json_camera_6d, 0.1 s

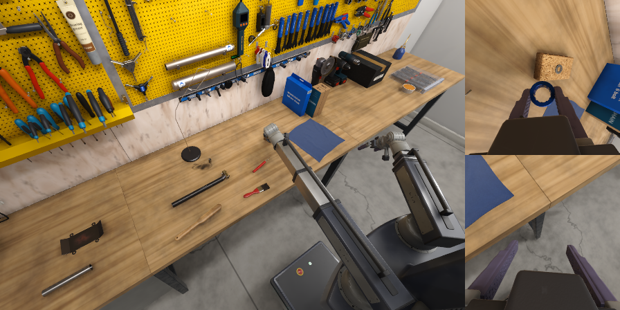R 798 -35 1252, 8 19 98, 99 8 -9, 80. L 243 -109 1296, 21 5 98, 8 -100 4, 37. Camera 1930, -1 -63 -78
{"right": {"position": [0.798, -0.035, 1.252], "rotation": [0.099, -0.979, 0.180, 0.992, 0.083, -0.094], "gripper": 0.080}, "left": {"position": [0.243, -0.109, 1.296], "rotation": [-0.974, -0.074, 0.216, 0.084, -0.996, 0.038], "gripper": 0.037}}

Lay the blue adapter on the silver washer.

{"right": {"position": [0.798, -0.034, 1.252], "rotation": [0.099, -0.979, 0.178, 0.992, 0.083, -0.095], "gripper": 0.080}, "left": {"position": [0.244, -0.115, 1.306], "rotation": [-0.954, -0.235, 0.186, 0.245, -0.969, 0.029], "gripper": 0.000}}
